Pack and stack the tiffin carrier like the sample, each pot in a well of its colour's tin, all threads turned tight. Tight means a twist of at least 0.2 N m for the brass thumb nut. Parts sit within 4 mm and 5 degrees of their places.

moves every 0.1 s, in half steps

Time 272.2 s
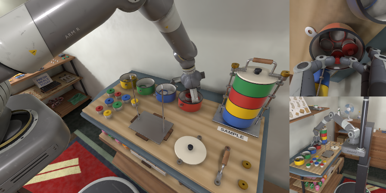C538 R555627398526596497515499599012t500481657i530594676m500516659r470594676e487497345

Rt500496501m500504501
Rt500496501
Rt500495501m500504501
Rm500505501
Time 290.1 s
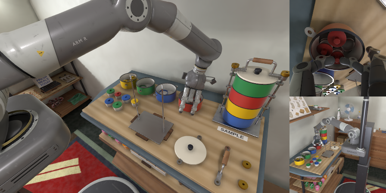C538 R542627398474597503485499401012t500480656i530595677m500515659r470599675e486511354

Rt500497501m500505501
Rt500496501
R500500500m500505501
R498480499m500506501
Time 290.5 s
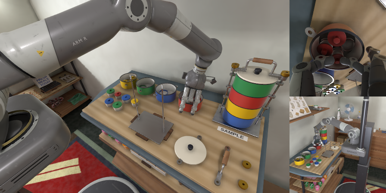C538 R542626398474597503485499401016t500478657i530595677m500517659r470599675e486511354

R492460500500496500500t500495501m500507501
R462456502505478495500t500498501i500506497r500505497
R428466505508460492500t500500501i500517491m500501500r500514492
R407472507509450490500i500519489m500499500r500519487
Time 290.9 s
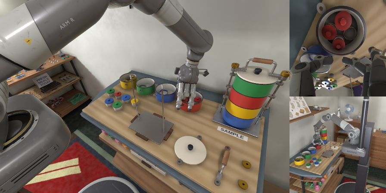C538 R531618399478598502506504400024t500475658i530605672m500522660r470607670e481496354

R398478507511444491500t500502500i500516490r500518487
R395488506509444490500i500513490e452418487
R393498505507444490500t500501500i500511491r500509493
R392506507507444490500i500508493r500508493
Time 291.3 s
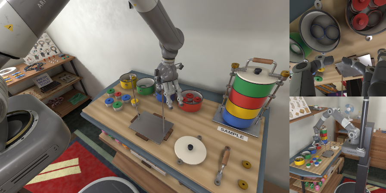C538 R511615401485599502544508411021t500477658i530619661m500521660r470618663e470478352

R391510511505444489500i500505496r500507493
R392512514505444491500r500504496
R392514514503444490500i500501499
R394514514501444488500
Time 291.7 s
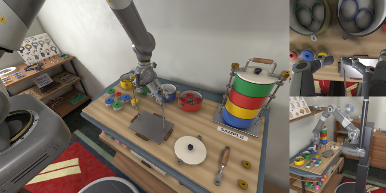C538 R487617404493600501579506439021t500477658i530624657m500521660r470624657e458470355

R401512514501448490500
R423510510500460494500
R450508507501472496500
R478506504501486498500
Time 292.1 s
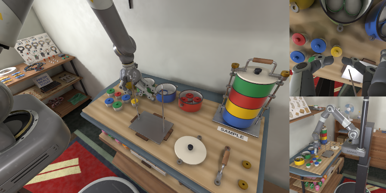C538 R469619407500600500595500469021t500477658i530624657m500521660r470625657e448467359

R494504500
hold
hold
R500526500
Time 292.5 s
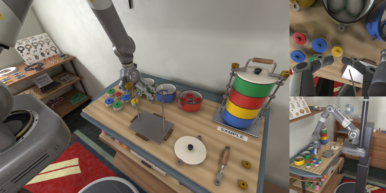C538 R469620407500600500595500469021t500477658i530624657m500521660r470625657e448467360

R500550500
R502554501
R500542500t500504500m500496501
R499526498t500505500
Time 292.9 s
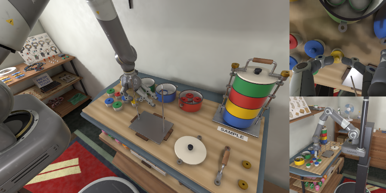C538 R469630407500600500595500469020t500477658i530624657m500521660r470625657e450474365

R500512500m500495500
Rt500501500m500495500
Rt500498500m500495500
hold
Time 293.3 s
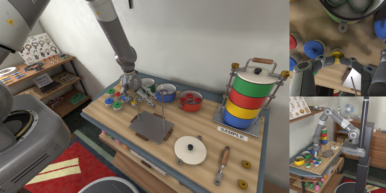C538 R469630407500600500595500469011t500480657i530624657m500514659r470625657e451475365

Rt500501499i500499501m500499499r500499501
Rt500504499i500494505m500497498r500495505
R498498499t500506498i500493506m500495497r500493506
R500486500t500505498i500492506m500494497r500493506e499484487
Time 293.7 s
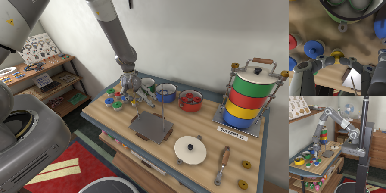C538 R469630407500600500595500469010t500481657i530619661m500514659r470620661e450475365

R498464508500496500500t500505498i500492506m500493497r500492506e496470476
R493444519502492501500i500492506r500492506
R484432541505484504500i500492505r500492506
R477430568507474506500t500505498i500492505m500492497r500492505
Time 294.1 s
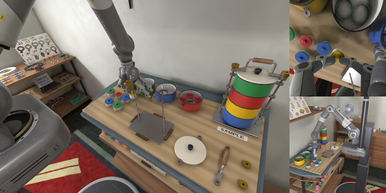C538 R467619412499600502597502475009t500481657i530611667m500514659r470612667e449468360

R475444589509462507500i500492505r500492505
R470464600511452505500i500492505r500492505
R469482605513448504500i500492505r500492504
R468494607515446504500i500492504r500494503
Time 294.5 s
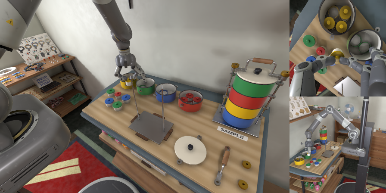C538 R460609437493599510599506516009t500481657i530600674m500514660r470601674e451470361

R468502607517448505500
R468506607518450503500r500496502
R470508608518452501500i500497501r500496502
R472508602517456499500
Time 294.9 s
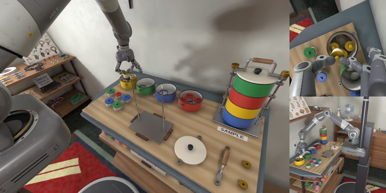C538 R454609461486597518585503553009t500481657i530595676m500514660r470597676e455483369

R478508581513466497500
R485508554509478498500
R493504527
R500502506502498501500
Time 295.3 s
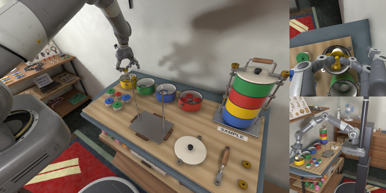C538 R451610471484597520576499564009t500481657i530594676m500514660r470596676e455492374

R502502501502500501500
hold
R498506499
R501524498e508510500
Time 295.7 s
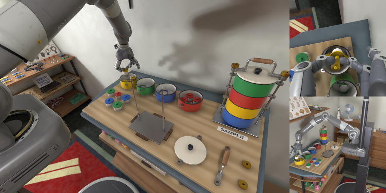C538 R451611471484597521576499564009t500481657i530594676m500514660r470596676e455492374

R501546498
R502556499
R500554500
R498544499
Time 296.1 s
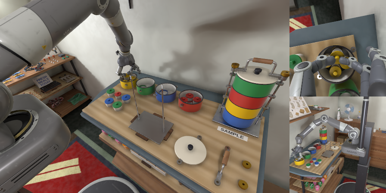C538 R451623471484597520576499565009t500481657i530594676m500514660r470596676e457499377

R500532500
R502524501
R501520498
hold
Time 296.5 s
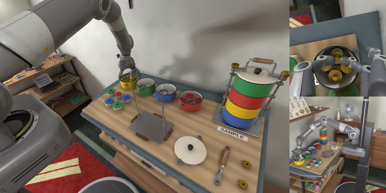C538 R451627471484597520576499564009t500481657i530594676m500514659r470596676e457503378

R500504500t500504499m500494497r500499500
R500502500t500501499m500498499
Rt500499500m500501500r500501500
Rt500498500m500502500r500501500
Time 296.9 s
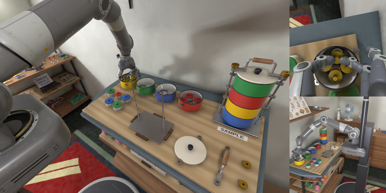C538 R451627471484597521576499564010t500481658i530594676m500514660r470595676e457503378

Rt500497500m500503500
hold
hold
R501478498501496498500t500498500
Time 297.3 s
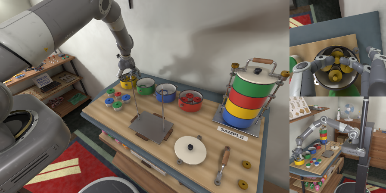C538 R451627471484597521576499564012t500479657i530594676m500515659r470596676e457502378

R500458494501490496500t500496500m500505501
R500462485502470492500t500498500i500511494m500505500r500511494
R499482475503448488500i500520489m500504500r500517490
R497492472504440487500i500520489m500502500r500520487
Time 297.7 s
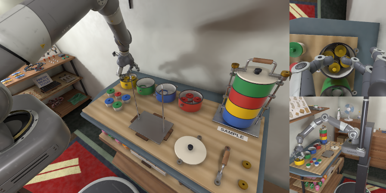C538 R451620467486597518554492584021t500477657i530608669m500521660r470608670e458496375

R498492470504438485500t500500501i500515490r500516489
R495492472504438487500i500512491r500513490
R496494476502440486500i500509493e513488485
R498496479502440486500i500507495r500505496e512490487
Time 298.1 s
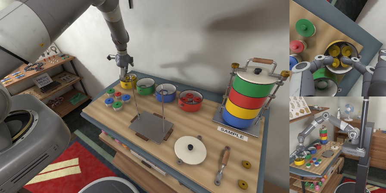C538 R450618461489598515508486599021t500476658i530623659m500521660r470623659e460493371

R494498478501438488500
R494500478501438488500i500501499
R494502478501438488500
R492502477499438489500
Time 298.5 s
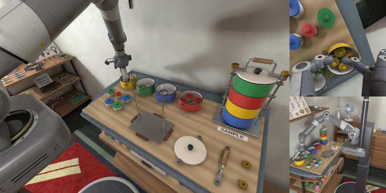C538 R449617456492599511459486590021t500477658i530623658m500521660r470625657e462491369

R491504473499438489500i500502498
R492504471500438492500
R490504468498438491500
R489502464498438491500
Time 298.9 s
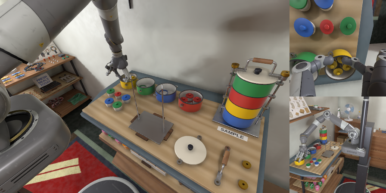C538 R446618449495600507421491560021t500477658i530623659m500521660r470625657e463489368

R484504460498438491500
R484506454498438493500
R483506448496438493500i500503497e509484482
R483506443495438495500e507482481
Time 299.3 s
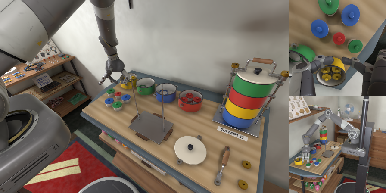C538 R442618438498600504401497515021t500477658i530623659m500521660r470625657e464486364

R481508441495442495500e502480484
R483508450495454495500
R487506463497468497500
R493504481498484499500
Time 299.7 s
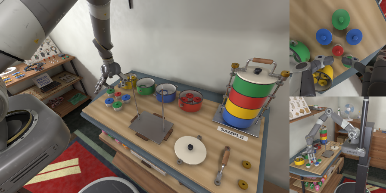C538 R439619428500600501401500483021t500477658i530622659m500521660r470625657e464483362

hold
hold
R500526500
R500550500
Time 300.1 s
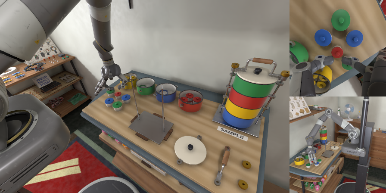C538 R439623428500600500401500483021t500477658i530622659m500521660r470625657e465484363

R500554500
R500544500t500504500i500502498m500496501
R501526498t500505500
R501512498500500500500t500505500m500495500
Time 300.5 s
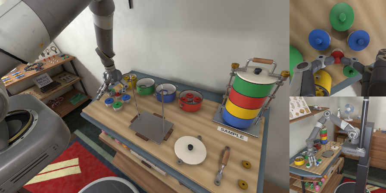C538 R439630428500600500401500483016t500479658i530622660m500518660r470624657e465490366

Rt500504500m500495500
R500506500t500498500m500495500
Rt500498500m500500501
Rt500500499i500502498m500498498r500499501
Rt500503498i500498501m500495497r500495504
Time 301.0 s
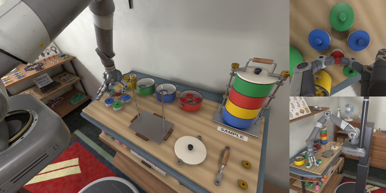C538 R439630428500600500401500483011t500480657i530621660m500515659r470624657e465490366

R500498500t500505498i500494505m500493497r500491507
R500486500500504500500i500493506r500492507
R502470501498520499500t500505499i500494504r500492506
R507460498496538499500i500495504m500493497r500492506
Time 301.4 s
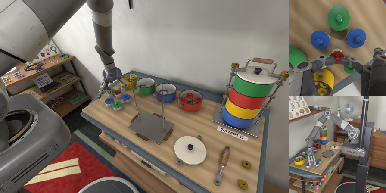C538 R440626428500600499400500494009t500481657i530611668m500514659r470614666e464487365

R516456496496552501500i500495503r500492505
R526458495494562500500t500505498i500494504m500492496r500492505
R540462490492566498500r500492505e503472476
R551466489494564498500i500495503r500492505
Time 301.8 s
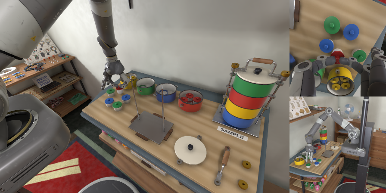C538 R446616426500600495409502541009t500482657i530606672m500514659r470605672e463481361

R561470488495564496500
R573474485493566496500
R581476485493566496500
R590480483493564494500i500498501
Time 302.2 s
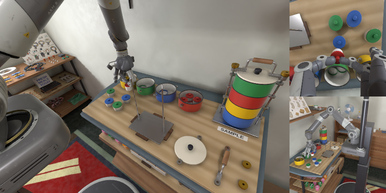C538 R463610422499600491441507580009t500482657i530603673m500514659r470600675e465477356

R597484481493564494500
R597486479493564494500
R598490475494564492500e517502482
R598492475494562492500i500498501
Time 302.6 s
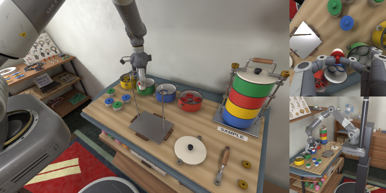C538 R485607417498599487487513598009t500482657i530602674m500514659r470600675e469477352

R597496473492562492500
R590500473493564490500
R585506470493564488500
R584508467493562488500
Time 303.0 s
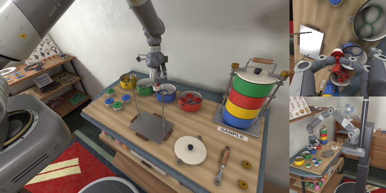C538 R505607410498598482537517591009t500482657i530600674m500514659r470600675e472480351

R584508467493562488500
R579508468493564488500
R578510468494564486500
R579510468494562484500e519524499
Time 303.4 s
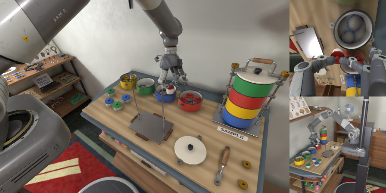C538 R523608402497598478578516560009t500482657i530600674m500514659r470600675e475485352

R579510468494562484500
R580510466496562484500
R578510468496560484500
R573508470496558484500
